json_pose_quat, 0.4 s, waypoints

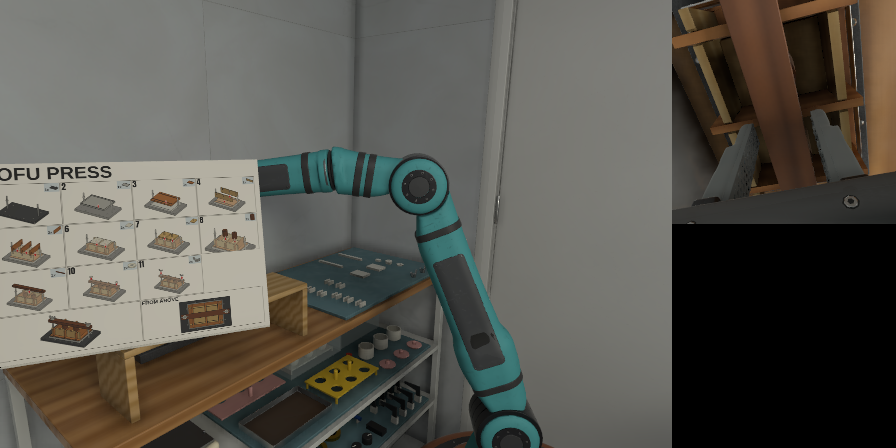R 652 503 121, 1 0 -100, -99 -15 -1, 44. Base. Camera -340 890 489, 73 -65 -22, -66 -75 1
{"arm": {"position": [0.652, 0.503, 0.121], "rotation": [0.002, -0.759, 0.651, -0.004], "gripper": 0.044}, "base": [0.000, 0.000, 0.000]}

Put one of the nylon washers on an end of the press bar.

{"arm": {"position": [0.658, 0.470, 0.145], "rotation": [0.004, -0.759, 0.651, -0.005]}}
